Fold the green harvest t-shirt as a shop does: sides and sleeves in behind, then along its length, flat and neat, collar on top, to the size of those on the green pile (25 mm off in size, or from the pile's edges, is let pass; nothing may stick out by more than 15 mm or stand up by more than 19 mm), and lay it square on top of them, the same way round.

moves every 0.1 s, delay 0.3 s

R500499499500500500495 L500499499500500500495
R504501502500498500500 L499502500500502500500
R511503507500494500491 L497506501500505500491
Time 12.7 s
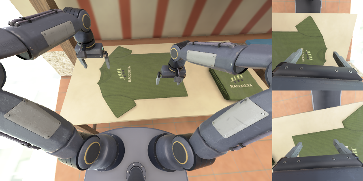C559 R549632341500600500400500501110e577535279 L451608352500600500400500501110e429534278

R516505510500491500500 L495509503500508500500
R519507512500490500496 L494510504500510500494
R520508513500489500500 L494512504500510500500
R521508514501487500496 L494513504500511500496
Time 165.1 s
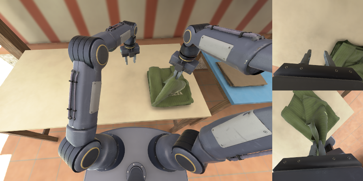C559 R555615340500600500575500434006e571530267 L493637389499600500595500532043e467557318

R498499499
hold
hold
hold
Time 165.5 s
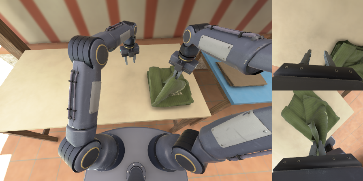C559 R555615340500600500575500434006e571530267 L493637389499600500595500532043e467557318

L506500501500502500500
L513500503
L519502504500503500500
L521503504500504499500
L523505504500504499500
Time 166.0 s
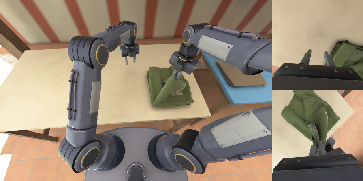C559 R555615340500600500575500434006e571530267 L495637389499600500595500531043e468558319

L525506505500504500500e519518507
L526508506500505500500
L526510506501505500500
L524512505501505500500
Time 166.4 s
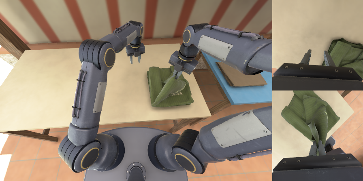C559 R555615340500600500575500434006e571530267 L504639392500600500597500526043e475565322

L524513505500506499500
L522515505500506499500
L520517504500505500500
L519517503500505500500
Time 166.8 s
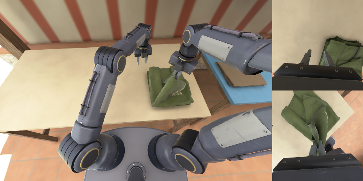C559 R555615340500600500575500434006e570530267 L516644394500600500598500518043e482575325

L516516503501504500500
L514518503501503500500
L512519502500502499500
L509521501500502499500
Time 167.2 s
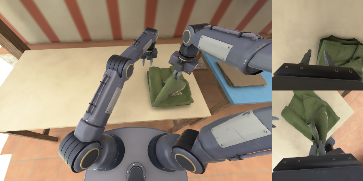C559 R555615340500600500575500434006e570530267 L525651397500600500600500510043e488588328

L507519500
L505516498501501500500
L503514498e504515500
L501506498e502510501
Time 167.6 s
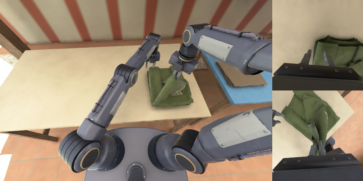C559 R555615340500600500575500434006e570530267 L530660398500600500600500506043e492603329

Le501506501
hold
hold
hold
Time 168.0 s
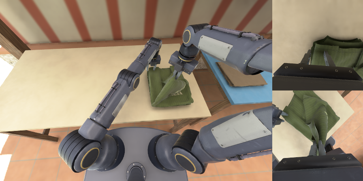C559 R555615340500600500575500434006e570530267 L532665398500600500600500506043e493607329

hold
L498500498
L498501498
L499501498
L499501498
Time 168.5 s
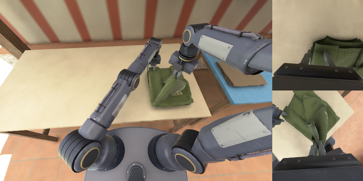C559 R555615340500600500575500434006e570530267 L532665398500600501600500506043e493606329

L499501498
L499501498
L499502498
L498502498
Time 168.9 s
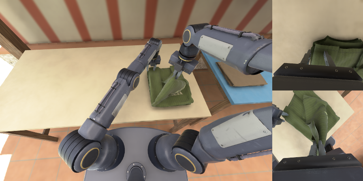C559 R555615340500600500575500434006e570530267 L532666398500600501600500506043e493605329

L498501498
L499501499
hold
L498502498
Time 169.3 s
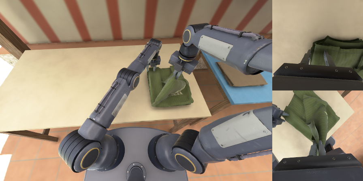C559 R555615340500600500575500434006e570530267 L532667398500600501600500506043e493605329

L498501498
L499501498
L499502498
hold
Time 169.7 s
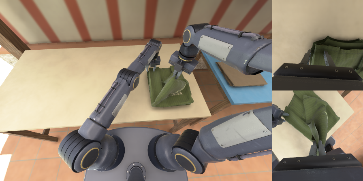C559 R555615340500600500575500434006e570530267 L531668398500600501600500506043e492604329

L499501499
L499502499
L498502498
L498501498
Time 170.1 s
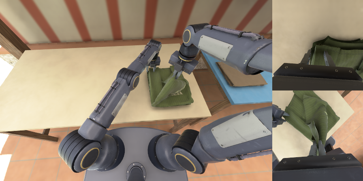C559 R555615340500600500575500434006e570530267 L532669398500600501600499506043e493606329

L499500498
hold
L499501499
hold
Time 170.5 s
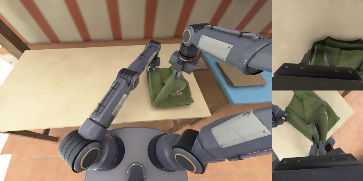C559 R555615340500600500575500434006e570530267 L532670398500600501600499506043e493605329

hold
L498500498
hold
hold
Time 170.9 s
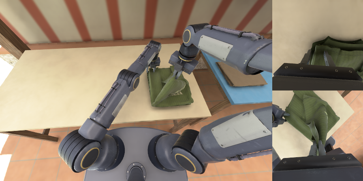C559 R555615340500600500575500434006e570530267 L532670398500600501600499506043e493607329

hold
Le501511500
hold
L499500498502500500500
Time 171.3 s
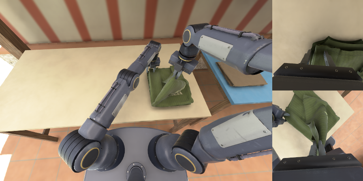C559 R555615340500600500575500434006e570530267 L532670398500600501600500506043e493607329

L500501498504500501500
L500500498506500501500
L499501499505500500500
L499500499
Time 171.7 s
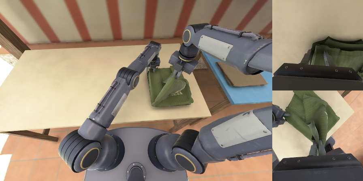C559 R555615340500600500575500434006e570530267 L532671398500600503600500506043e492604329

L499501499501500500500
L499501499
hold
L499500499
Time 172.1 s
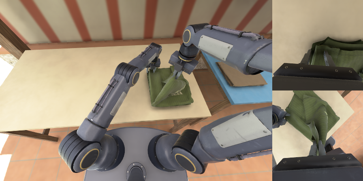C559 R555615340500600500575500434006e570530267 L532671398500600508600500506043e492595327

L499501499
hold
hold
L499500499
L499501499
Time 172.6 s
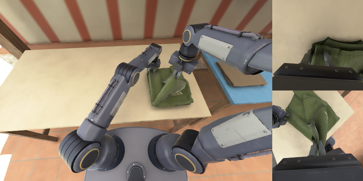C559 R555615340500600500575500434006e570530267 L532672398500600508600500506043e493595327

hold
hold
L499500499
hold
hold
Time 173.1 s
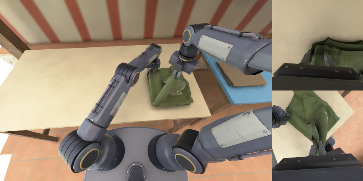C559 R555615340500600500575500434006e570530267 L532672398500600508600500506043e493595328

hold
L498500499500500500494
L498500499501500500488
L498500499
L497499498500500501482
hold
L497500499500500500490
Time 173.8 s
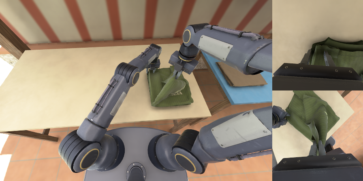C559 R555615340500600500575500434006e570530267 L532673398500600509600500506043e492594327

L497500499
L497499499500500500497
hold
L498499499500500500493
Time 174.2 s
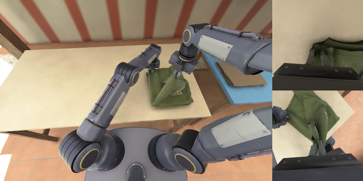C559 R555615340500600500575500434006e570530267 L531673398499600509600500506021e492594327

hold
hold
hold
L499500499500500500494
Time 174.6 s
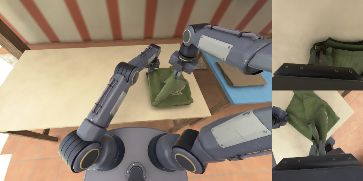C559 R555615340500600500575500434006e570530267 L530673398499600508600500506011e492594328

L499500499500500500494
hold
hold
hold
hold
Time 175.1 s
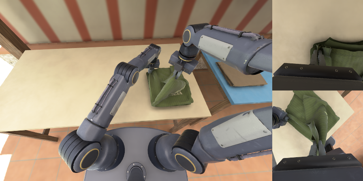C559 R555615340500600500575500434006e570530267 L530673398499600508600500506004e492594328

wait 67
R499497499500501500500 L498491496
R499495499 L498482493501499500500
R499494499500502500500 L497478491
R500494499 L496476491500498499500
R500493499500502499500 L496475490
R500492499501502499500 L496474489500498500500
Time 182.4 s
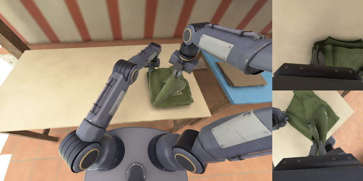C559 R555613340499600500574500433006e571530267 L530667396499600509600500507004e491587326

R500491498501503500500 L495473488500496500500
R500490498500503500500 L494473487500495499500
R501489499501504500500 L491473486500494499500
R502489499501504500500 L489472485500493499500
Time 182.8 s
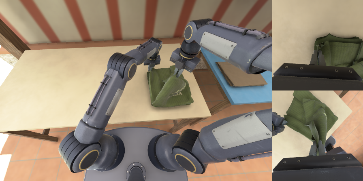C559 R555610340500600501572500430006e571530265 L528656391499600509599500511004e489575322

R503488498501505500500 L488470483500492499500
R503488498501505500500 L488473484500492500500
R502492499 L492484490500495500500
L496494496
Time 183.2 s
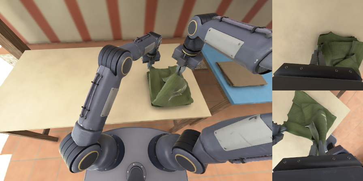C559 R556606340500600502567501426006e573530263 L524644385500600509598498521004e484563316

hold
hold
R499499498
hold
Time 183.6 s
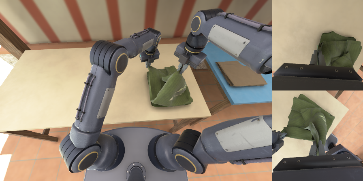C559 R557604340500600502565502424006e573530263 L522640383500600509597498525004e482559314

hold
hold
hold
hold
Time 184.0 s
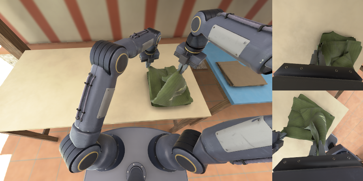C559 R557604340500600502565502424006e574530263 L522640383500600509597498525004e482559314

hold
R501493499501502501500 L493486493499496500500
R504487498501504501500 L486473486499492500500
R505484497501505500500 L482468481500491499500e488475480
R505484498502505500500 L480470480500491499500e487475479
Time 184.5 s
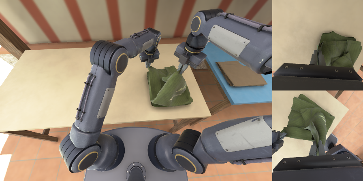C559 R557604340500600502565502424006e574531262 L522639382499600509597498526004e482557313

R506484498501505500500 L479470480500491499500e485477479
R506484498501506500500 L479470481500491499500e484479479
R505485498501506500500 L479471481500490499500
R504485498502506500500 L478470480500488499500
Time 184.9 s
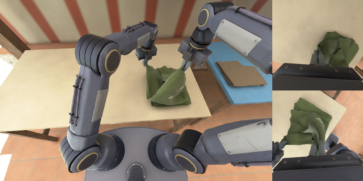C559 R560598339499600504560504420006e576531260 L515628376500600509593497538004e477549306

R504485497501506500500 L477470480500488499500
R504484497501506501500 L476471480501488499500
R504484498501507501500 L475472481501487499500
R505485497501507501500 L475472480500487499500
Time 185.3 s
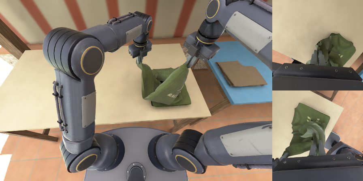C559 R562592339500600506553505415006e578531258 L507615368500600509586495552004e469540296

R505485497502506500500 L474473480500487499500
R504485497502506500500 L473473481501487499500
R504484498501507501500 L472474481501487499500
R504485498501507501500 L472474481501487499500
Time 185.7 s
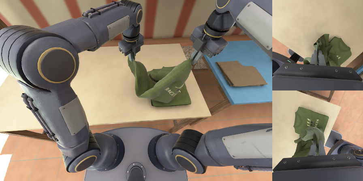C559 R565584338499600508543508410006e580532256 L495601359500599510572493569004e457532283

R504485498501507500500 L471474482501487499500
R504485497501506500500 L472476482500487499500
R504486497501506501500 L471477483500488499500
R504486497502506501500 L472477484501488499500
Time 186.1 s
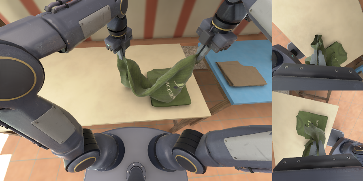C559 R567578338499599510534510406006e581532255 L483590351500599512557490582004e446529273

R503486498502506501500 L472477484501488499500
R503485498501505500500 L472478485501489499500
R503486498501504500500 L472478486501490499500
R503486498501504501500 L472479487501490499500
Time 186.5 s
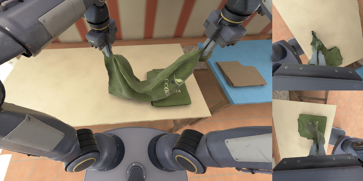C559 R569572337499599512525512404006e582532255 L470580344499599513540488591004e437529265

R503486497501504501500 L473480487500491499500
R503487498501503500500 L473481487500492499500
R502487498501503500500 L473482488501491499500
R502488498501504501500 L473483489501491498500
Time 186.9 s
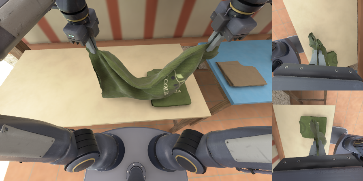C559 R571566337499599514518514403006e581532255 L458571339499599515526486596004e428531259

R502488498501504501500 L474483489501492499500
R502489498501503500500 L476485490500493499500
R502489498501503500500 L477486491500493499500
R502490498 L478486491501493499500
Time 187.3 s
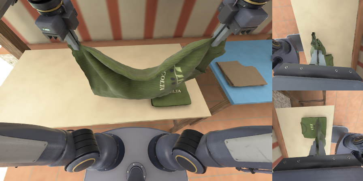C559 R572561336499599515513515402006e581532256 L446563334500599516513484598004e422533255

R502491498501502501500 L480487492501494499500
R502491498501503501500 L481488493500494500500
R502491499 L481490493500494500500
R501493499501502500500 L484491494501495500500
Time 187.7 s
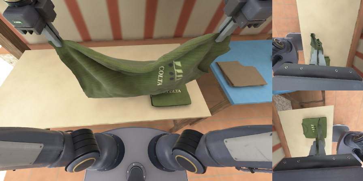C559 R573556336499599517509517402006e580532256 L436557331500599517502483599004e419534253

R501496498 L490494496
R501498498
hold
hold
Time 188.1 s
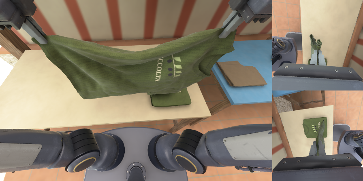C559 R573553336499598518506518402006e580532257 L430553329499599517495483598004e418535252

hold
hold
hold
L501499499
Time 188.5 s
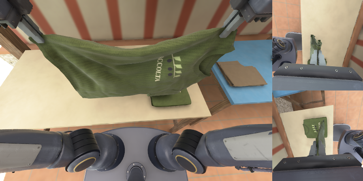C559 R573553336499598518506518402006e580532257 L429553328498599517494483598004e418535252

hold
hold
hold
hold
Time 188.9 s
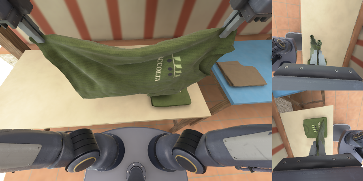C559 R573553336499598518506518402006e580532257 L429553329498599517495483598004e418535252

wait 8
R502499499 L498500498500500499500
R504498499 L496499497
R505498500 L495499497
R506498500 L495499497
R505499499 L495499497
R505499499499500500500 L495499498
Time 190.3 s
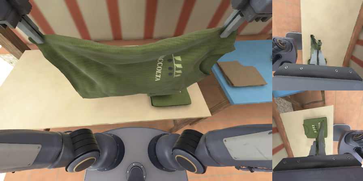C559 R575553336499598518506518402006e580532257 L428553328499599517495483598004e418535252

L497499498
hold
hold
hold
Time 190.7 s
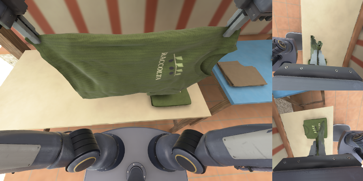C559 R576553336499599517506517402006e579532257 L426553328499599517495483598004e418535251

hold
hold
hold
hold
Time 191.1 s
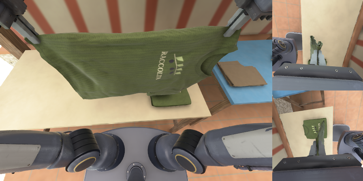C559 R577553337499599517506517402006e579532258 L426553328499599517494483598004e417535251

hold
hold
hold
hold
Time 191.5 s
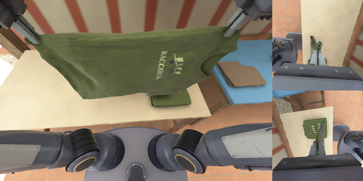C559 R577553337499599517506517402006e579532258 L426553328499599517494483598004e417535251

hold
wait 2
B500504500
B499512500
B498523500
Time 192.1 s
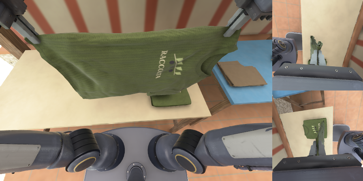C559 R577553337499599517506517402006e579532258 L426553328499599517494483598004e417535251

B498534500
B497544500
B496552501
B496558501
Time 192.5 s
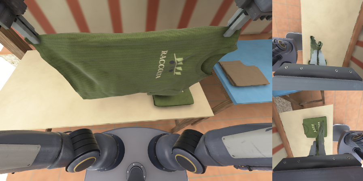C559 R576553337498599517506517402006e580532258 L426552328499599517495483598004e418535251

B496562500
R501499499 B496566500
B495564500
B495564500
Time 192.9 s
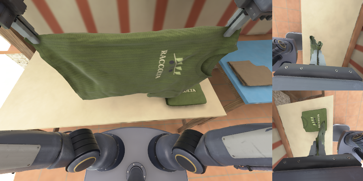C559 R577553337498599517506517402006e578532258 L426553328499599517495483598004e417535251

B496560500
B496555501
B497549501
B498539500
